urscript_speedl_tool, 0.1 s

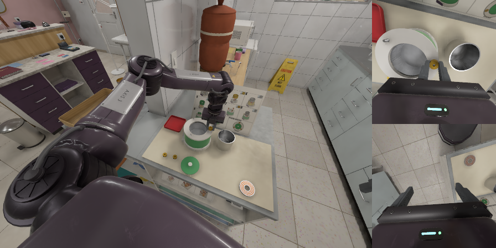R 516 354 62, 0 100 0, -83 0 55, 110. L 138 542 459, 0 100 0, 96 0 -29, 22. Base. Head 34 48. Camera 689, 0 74 67, 100 0 0

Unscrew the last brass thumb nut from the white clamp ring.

speedl(in_tool([0.000, 0.000, 0.000, 0.00, 0.00, 0.00]), a=5) # right
rq_move(0) # right
speedl(in_tool([0.000, 0.000, 0.000, -0.01, 0.00, -2.19]), a=5) # left
rq_move(219) # left
set_base([0.000, 0.000, 0.00])
set_head([0.00, 0.00])
